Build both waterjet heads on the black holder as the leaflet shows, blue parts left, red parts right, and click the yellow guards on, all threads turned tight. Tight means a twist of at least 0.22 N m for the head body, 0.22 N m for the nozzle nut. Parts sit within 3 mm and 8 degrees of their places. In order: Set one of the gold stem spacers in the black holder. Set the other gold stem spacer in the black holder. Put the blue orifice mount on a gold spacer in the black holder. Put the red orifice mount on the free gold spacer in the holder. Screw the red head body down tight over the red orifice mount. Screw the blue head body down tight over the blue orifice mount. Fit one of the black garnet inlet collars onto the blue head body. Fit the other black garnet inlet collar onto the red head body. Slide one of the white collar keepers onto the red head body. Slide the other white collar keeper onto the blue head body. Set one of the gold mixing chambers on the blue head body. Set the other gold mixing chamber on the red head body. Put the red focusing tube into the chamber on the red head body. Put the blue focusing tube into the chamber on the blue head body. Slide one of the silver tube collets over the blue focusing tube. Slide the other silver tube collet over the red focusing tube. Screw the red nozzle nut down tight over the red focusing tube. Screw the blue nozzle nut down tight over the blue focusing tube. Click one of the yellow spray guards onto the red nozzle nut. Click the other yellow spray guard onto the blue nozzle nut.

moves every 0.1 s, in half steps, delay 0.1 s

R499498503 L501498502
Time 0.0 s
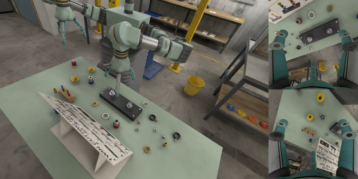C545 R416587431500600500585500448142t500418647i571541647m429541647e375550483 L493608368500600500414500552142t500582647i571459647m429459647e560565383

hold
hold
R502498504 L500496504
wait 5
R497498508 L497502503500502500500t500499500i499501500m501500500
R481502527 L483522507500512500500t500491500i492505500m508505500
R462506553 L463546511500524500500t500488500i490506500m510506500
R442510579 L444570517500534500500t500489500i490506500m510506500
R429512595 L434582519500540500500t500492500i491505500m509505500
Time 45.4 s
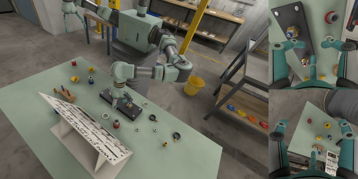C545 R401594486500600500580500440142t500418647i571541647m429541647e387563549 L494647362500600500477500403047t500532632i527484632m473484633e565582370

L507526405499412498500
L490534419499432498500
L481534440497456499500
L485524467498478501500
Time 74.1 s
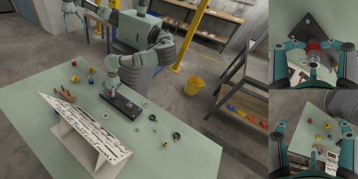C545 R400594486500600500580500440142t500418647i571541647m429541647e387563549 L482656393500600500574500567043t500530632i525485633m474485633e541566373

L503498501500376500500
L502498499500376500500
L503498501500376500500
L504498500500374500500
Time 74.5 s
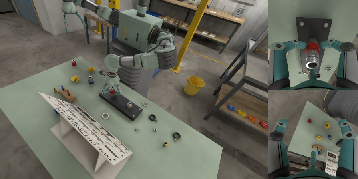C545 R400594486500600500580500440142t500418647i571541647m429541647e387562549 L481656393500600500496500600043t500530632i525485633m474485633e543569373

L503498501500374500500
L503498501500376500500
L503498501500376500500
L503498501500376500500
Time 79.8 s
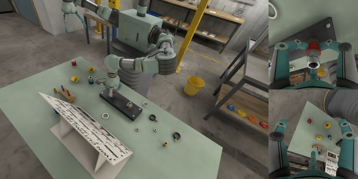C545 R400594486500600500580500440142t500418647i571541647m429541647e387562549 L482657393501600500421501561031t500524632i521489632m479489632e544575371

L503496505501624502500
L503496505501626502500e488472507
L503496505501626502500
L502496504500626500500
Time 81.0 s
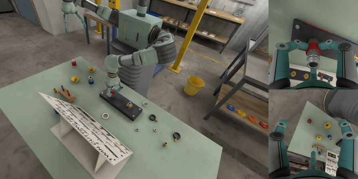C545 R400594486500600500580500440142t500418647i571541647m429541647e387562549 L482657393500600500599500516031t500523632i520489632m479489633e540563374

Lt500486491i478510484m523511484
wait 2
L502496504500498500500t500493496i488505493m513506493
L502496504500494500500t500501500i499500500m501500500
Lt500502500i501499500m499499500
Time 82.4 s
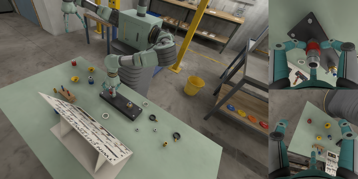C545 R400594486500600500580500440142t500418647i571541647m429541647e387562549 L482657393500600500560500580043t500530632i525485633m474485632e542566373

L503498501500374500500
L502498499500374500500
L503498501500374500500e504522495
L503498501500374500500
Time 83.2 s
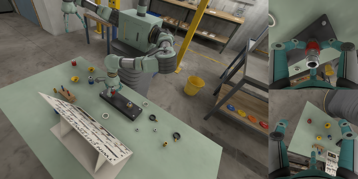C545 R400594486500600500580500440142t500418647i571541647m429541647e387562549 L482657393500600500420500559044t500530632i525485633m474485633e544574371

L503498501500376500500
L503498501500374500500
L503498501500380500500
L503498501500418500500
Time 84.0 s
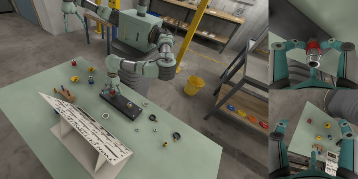C545 R400594486500600500580500440142t500418647i571541647m429541647e387562549 L482657393500600500413500451044t500530632i525485633m474485633e547582370

L503498501500504500500t500494500i496503500m504502500
hold
L503498501500506500500i496503500m504502500
L503498501500512500500t500501500i495502500m504503500
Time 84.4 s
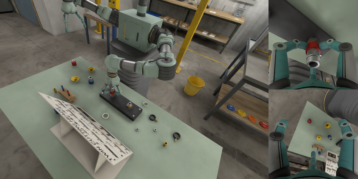C545 R400594486500600500580500440142t500418647i571541647m429541647e387562549 L482657393500600500412500452036t500526633i523487633m477487633e546582370

L503498501500542500500t500502500i500499500m504503500
L503498501501576502500m504503500e490478503
L503498501499598503500t500497498i495504497m504502497
L501498502499606503500t500490495i486509491m512506491
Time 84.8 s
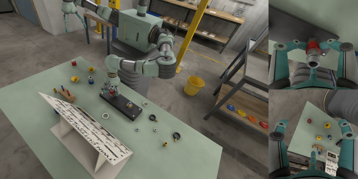C545 R401594486500600500580500440142t500418647i571541647m429541647e387562549 L482657393500600500402500481035t500527633i522486633m480490633e546580371

L500498500498608501500t500484492i479514485m519510485
L500496500500608500500t500485492i478514483m520510485
L500496500500608500500
L501496502500602500500m521510485
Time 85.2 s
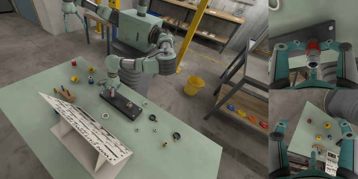C545 R401594486500600500580500440142t500418647i571541647m429541647e387562549 L482657393500600500411500546032t500524631i520485632m479491632e545575371

L499496503500572500500i480516484
Lm522509484
hold
hold
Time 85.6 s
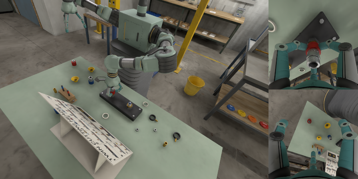C545 R401594486500600500580500440142t500418647i571541647m429541647e387562549 L482657393501600500435500576032t500524631i519485632m479491632e544573372

hold
L500496504499536503500
L500496504499570503500m523508484
L500496504501596502500
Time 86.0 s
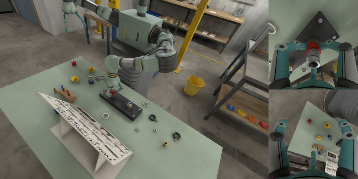C545 R401594486500600500580500440142t500418647i571541647m429541647e387562549 L482657393500600500445500583032t500524631i519485633m479491632e544572372

L500496504500600500500
L500496504500602500500i481517484
L500496504498598501500i483520484m524505485
L499496503501570502500m526502484
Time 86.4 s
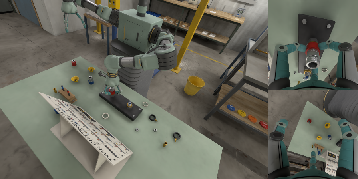C545 R400594486500600500580500440142t500418647i571541647m429541647e387562549 L482657393501600500502500600033t500524631i516480632m477496632e543569372

Li486525484m527499485
Li487528483m527496485
hold
Li489530483m527493485
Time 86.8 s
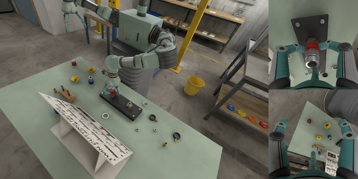C545 R401594486500600500580500440142t500418647i571541647m429541647e387562549 L482657393500600500524499597032t500523631i515478632m478499631e543568373

L496496505498508501500
L496496505498532501500i489531483m528492485
L496496505500556500500i490532482m528491485
L496496505501552502500
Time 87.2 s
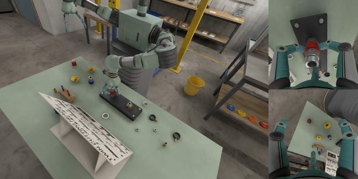C545 R401594486500600500580500440142t500418647i571541647m429541647e387562549 L482657393500600500533500594032t500523631i514478632m478499631e542568373

Li491534482m528489485
hold
L494494506500506500500
hold
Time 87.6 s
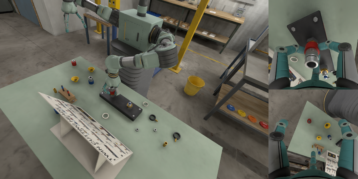C545 R401594486500600500580500440142t500418647i571541647m429541647e387562549 L483657393500600500548500588031t500522631i513476631m479501631e543567373

Lt500490494i489527485m522495488
Lt500497498i495509496m506500497
Lt500501500i501500500m499500500
Lt500502500i502499500m498498500
L497492504t500503500i504498500m498497500
L498472501t500504500i505497501m498497500
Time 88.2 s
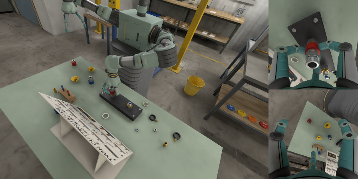C545 R401594486500600500580500440142t500418647i571541647m429541647e387562549 L482657393500600500549500587035t500524631i513476631m475501631e542567373

L500446500t500507501i510502501m495490500
L503426501i509504501m496486500
L502420504500496500500i508507501m497487500
L487420514500484500500i505506501m501492501
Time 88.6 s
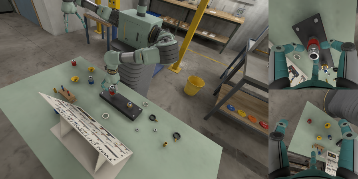C545 R400594486500600500580500440142t500418647i571541647m429541647e387562549 L481649393500600500550500587045t500530632i522477632m471492632e543562374

L466428530500470500500i503505500
L436458551500454500500i502503500
L416494567500444500500
L402520576502438499500
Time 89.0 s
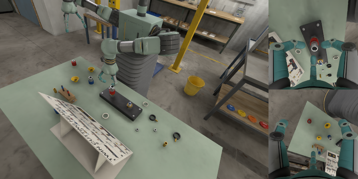C545 R401594486500600500580500440142t500418647i571541647m429541647e387562549 L476637398500600500535500594048t500532632i527484633m472484633e539555377

L402528579500436500500m501500500
L402528579500436500500
L403526578500436500500
L403530578501436502500
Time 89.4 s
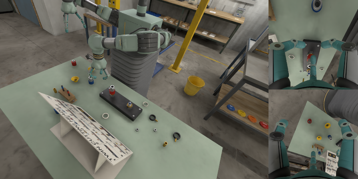C545 R400595486500600500580500440142t500418647i571541647m429541647e387562549 L457642412501600500496500600047t500531632i527484633m472484633e518560383

L409536575501438502500
L432550555499450503500
L457558535498466501500
L483544514498482501500
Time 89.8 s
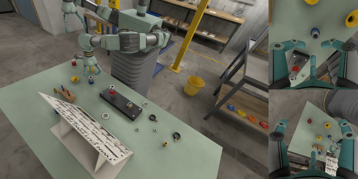C545 R400594486500600500580500440142t500418647i571541647m429541647e387562549 L441648425501600500459500591047t500531632i527484633m473484633e500568393

L498520505501492502500
L504502500
L504498500
hold
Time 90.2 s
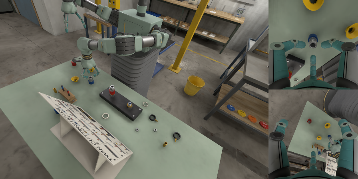C545 R400594486500600500580500440142t500418647i571541647m429541647e387562549 L438654427500600500452500588047t500531632i527484633m473484633e497572395

L501500502
L503514501
L502530499
L504540498
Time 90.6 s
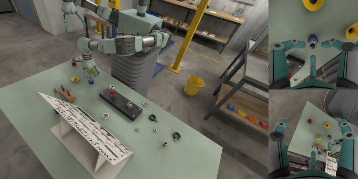C545 R400594486500600500580500440142t500418647i571541647m429541647e387562549 L438655427500600500452500588047t500531632i527484633m473484633e497573395

L502544499
L503546501
L503546501
L503540501
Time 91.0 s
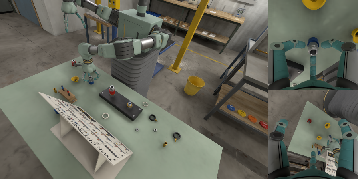C545 R400594486500600500580500440142t500418647i571541647m429541647e387562549 L438663426500600500452500588047t500531632i527484633m473484633e496578395

L504530500
L504518500
hold
hold
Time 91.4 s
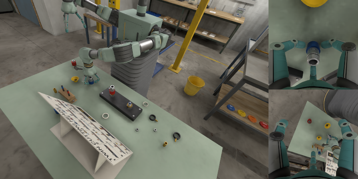C545 R400594486500600500580500440142t500418647i571541647m429541647e387562549 L438670426500600500452500588047t500531632i527484633m473484633e495583396

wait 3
L503496501
hold
hold
Lt500496501i496503500m504503500
hold
Li496503500m504503500
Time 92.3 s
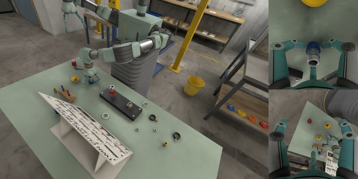C545 R400594486500600500580500440142t500418647i571541647m429541647e387562549 L438670426500600500452500588044t500530633i526485633m474485633e496583396

Lt500494500i495502500m504502500
Li495502500m504502500
Lt500495500i495502500m504502500
Lt500498498i496503498m504502498
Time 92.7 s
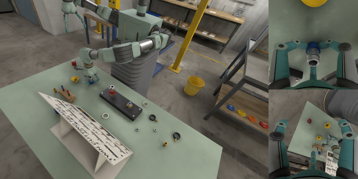C545 R400594486500600500580500440142t500418647i571541647m429541647e387562549 L438670426500600500452500588034t500524634i521487634m478487633e495583396

L504498500t500492495i488508492m512507492
Lt500486490i480512484m520511485
L504492500t500485490i479512483m521512484
L504470500i479512484m520511486
L507442496
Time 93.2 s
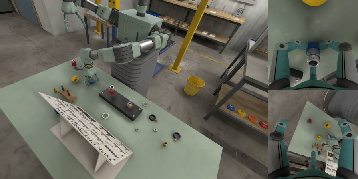C545 R400594486500600500580500440142t500418647i571541647m429541647e387562549 L438670426500600500452500588032t500524632i520488632m479488632e496583395

L517416481
L533402464
L548402446
L559410436
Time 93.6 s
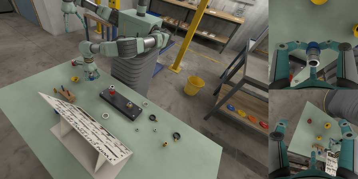C545 R400594486500600500580500440142t500418647i571541647m429541647e387562549 L442656422500600500452500588032t500524632i520488632m479488632e500574392

L565416431
L562418430
L555428438
L544440451
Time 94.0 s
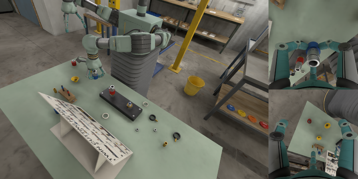C545 R400594486500600500580500440142t500418647i571541647m429541647e387562549 L452641409499600500452499588032t500524632i520488632m479488632e514562385

L528462471
L514482488
hold
hold
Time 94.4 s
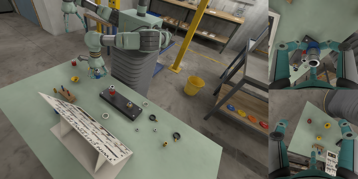C545 R400594486500600500580500440142t500418647i571541647m429541647e387562549 L457635404500600500452499588032t500524632i520488632m479488632e522557382

hold
B500500501
B501502509
B503506524
B506510542
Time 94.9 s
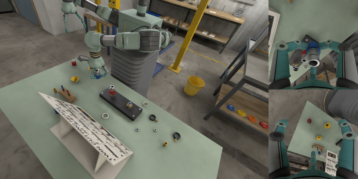C545 R400594486500600500580500440142t500418647i571541647m429541647e387562548 L457635404500600500452500588032t500524632i520488632m479488632e523557382

B508513556
B508515564
B508516567
B508515564
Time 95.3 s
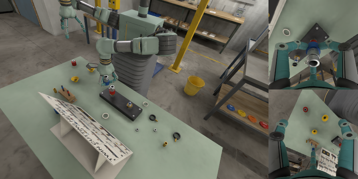C545 R407595460500600500588500453142t500418647i571541647m429541647e384562521 L476635389500600500439500579032t500524632i520488632m479488632e544557378

B508513557
L499494506t500486491i480513484 B506511545
B504507529
hold
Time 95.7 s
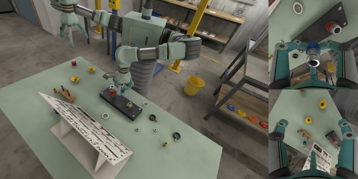C545 R419594436500600500595500469142t500418647i571541647m429541647e385562492 L498635377500600500426500568032t500524632i520488632m479488632e567557377

hold
hold
hold
hold
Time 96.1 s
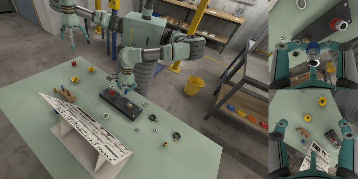C545 R420594434500600500596500471142t500418647i571541647m429541647e386562489 L501635376500600500425500566032t500524632i520488632m479488632e569557378

hold
hold
hold
hold
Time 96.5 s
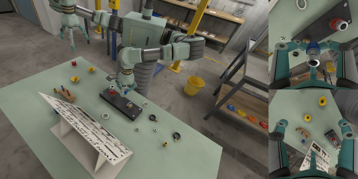C545 R420594433500600500596500470142t500418647i571541647m429541647e386562488 L501635376500600500425500566032t500524632i520488632m479488632e569557378

hold
hold
hold
L506498499500474500500
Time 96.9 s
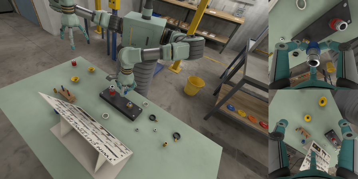C545 R420594434500600500596500470142t500418647i571541647m429541647e386562489 L501635376500600500425500566032t500524632i520488632m479488632e569557378

L510498498500446500500
L512500498500418500500
L512500496500404500500
L514502496500396500500
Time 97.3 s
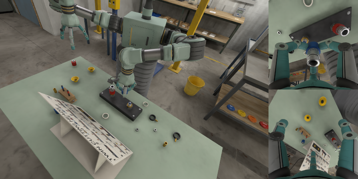C545 R420594434500600500596500470142t500418647i571541647m429541647e386562488 L502635376500600500410500543032t500524632i520488632m479488632e570558377

L514502496500394500500
L514502496500392500500
L513500494500392500500
L513500494500392500500
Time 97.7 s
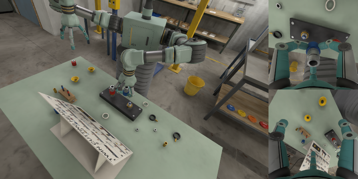C545 R420594434500600500596500470142t500418647i571541647m429541647e386562489 L503636375500600500401500487032t500524632i520488632m479488632e573560377

L514502496500392500500
L514502496500392500500
L514502496502392500500i480514483
L514502496502394500500
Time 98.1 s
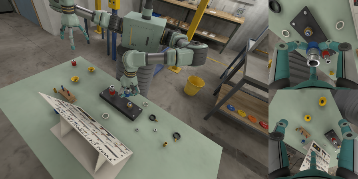C545 R420594434500600500596500470142t500418647i571541647m429541647e386562489 L506637374500600500437500422032t500524632i520488632m479488632e575563376

L514502496500394500500
L514500496500394498500
L516500496500392500500
L516500496500392500500
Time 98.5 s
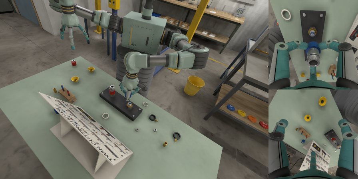C545 R420594434500600500596500470142t500418647i571541647m429541647e386562489 L508638372500600500499500400032t500524632i521489632m480488632e577566375

L514502496500392500500
L514502496502392500500
L514502496500392500500
L514504496500392500500
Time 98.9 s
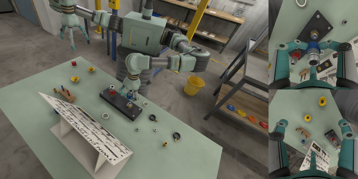C545 R420594434500600500596500470142t500418647i571541647m429541647e386562489 L510639371500600500562500421032t500524632i521489632m480488632e580570374

L512506496500396500500
L510512498502408500500
L506514499500424500500
L504510501500452500500
